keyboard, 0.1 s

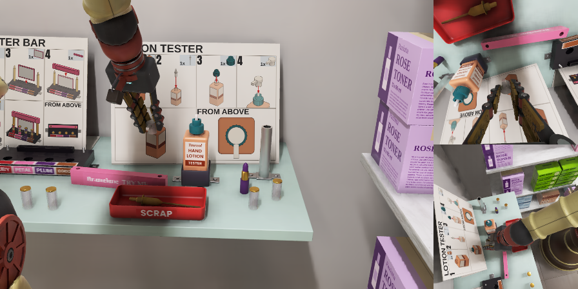R -141 351 976, 14 85 50, -96 0 27, 24. Camera 487, 1 38 92, 100 -2 0

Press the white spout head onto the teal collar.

> d12 r19 s3 q1 x23
